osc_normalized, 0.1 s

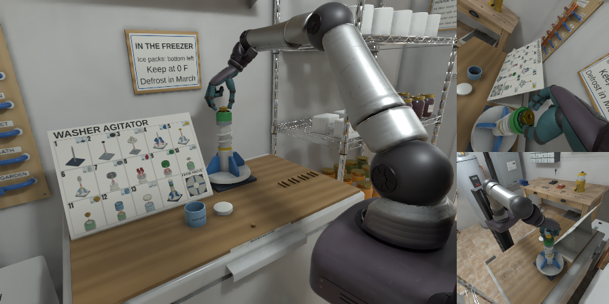R 657 -100 294, 0 -1 -100, 49 87 -1, 38, tips 15 21 124, 24 73 125, 6 73 125, -10 40 66, -21 39 60. Base. Camera -31 487 432, 71 -63 -33, -67 -74 -4

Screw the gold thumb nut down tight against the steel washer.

[0.005, 0.002, -0.006, -0.003, 0.001, 0.017, 0.20, 0.000, 0.000, 0.000, 0.000, 0.000, 0.000, 0.000, 0.000, 0.000, 0.000, 0.000, 0.000, 0.000, 0.000, 0.000, 0.000, 0.000, 0.000]
